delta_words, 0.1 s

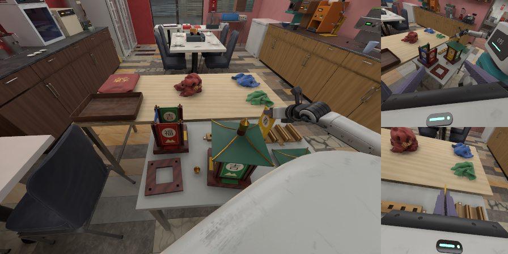R 406 440 550, -4 62 79, 100 -2 6, 4. L -383 172 86, 73 44 52, 66 -29 -69, 128. Base. Head -32 45. Camera 608, 0 71 71, 100 0 0

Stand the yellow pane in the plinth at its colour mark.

R left 9 up 28 near 1 tipaway 0 close 4 L right 0 B500500500 E501500
